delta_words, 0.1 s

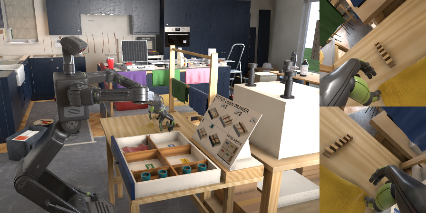R 41 655 1714, -13 99 -4, 94 14 31, 38, tips 15 20 124, 23 73 125, 6 74 126, -10 40 66, -22 39 59. L -37 656 1941, -14 99 -5, -94 -14 -31, 38, tips 15 -20 124, 24 -74 125, 6 -73 125, -10 -40 66, -22 -39 59. Base. Camera 717, 0 28 96, 100 0 0

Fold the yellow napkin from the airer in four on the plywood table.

R left 6 up 14 near 2 tipright 2 open 1t500500500i500501500m500500500r500500500l500500500 L left 6 up 15 near 2 tipright 2 close 1t500500500i500500500m500499500r500500500l500501500
